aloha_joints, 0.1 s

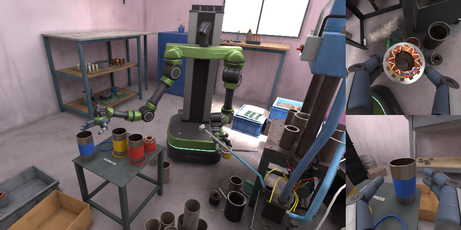R joints 52 30 83 87 -89 25, 647 -602 530, 100 -8 -5, -8 -100 0, 84, tips 0 -51 146, 12 49 147, -12 50 147. L joints -23 -14 133 -17 -80 146, 426 195 317, 23 55 -81, 76 -62 -20, 61, tips 0 40 145, 12 -37 147, -12 -39 146. Torso joints 10. Base. Camera 1541 -83 1119, -89 -7 -45, -10 99 4
[-0.409, -0.250, 2.326, -0.294, -1.404, 2.540, 0.49, 0.000, 0.040, 0.145, 0.012, -0.037, 0.147, -0.012, -0.039, 0.146, 0.910, 0.521, 1.447, 1.521, -1.549, 0.434, 0.66, 0.000, -0.051, 0.146, 0.012, 0.049, 0.147, -0.012, 0.050, 0.147, 0.010, 0.000, 0.000, 0.000]

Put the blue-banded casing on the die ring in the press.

[-0.608, -0.147, 2.338, -0.280, -1.501, 2.523, 0.37, 0.000, 0.003, 0.134, 0.012, -0.007, 0.139, -0.012, -0.009, 0.139, 0.910, 0.521, 1.447, 1.520, -1.549, 0.434, 0.67, 0.000, -0.051, 0.146, 0.012, 0.050, 0.147, -0.012, 0.050, 0.147, 0.010, 0.000, 0.000, 0.000]
